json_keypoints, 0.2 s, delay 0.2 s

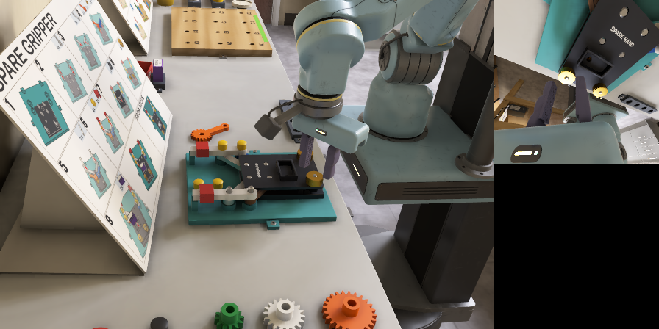R 382 397 917, 0 0 -100, 68 -73 0, 32. Camera 583 1030 1337, -14 -82 -55, -99 12 7
{"arm": {"points": [381.4, 396.8, 1036.9, 364.0, 415.6, 916.8, 399.3, 377.5, 917.0]}}

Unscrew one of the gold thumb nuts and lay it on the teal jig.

{"arm": {"points": [380.1, 397.5, 1019.0, 368.0, 411.7, 899.0, 393.1, 384.6, 899.0]}}
